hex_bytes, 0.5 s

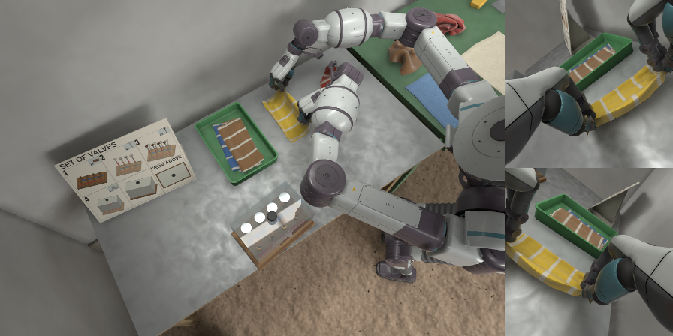R 52 1172 923, -3 100 -3, -83 -4 -56, 0, tips 20 47 154, 30 59 154, 6 61 154. L 150 1172 768, -6 100 1, 92 5 38, 0, tips 20 -47 154, 28 -65 156, 5 -61 154. Base. Camera 1268, -6 91 42, 100 6 0

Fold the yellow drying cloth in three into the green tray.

8089725D077380A809FFA8008008008008008008008008007D86925D08B6874802FF4800800800800800800800800800800800800
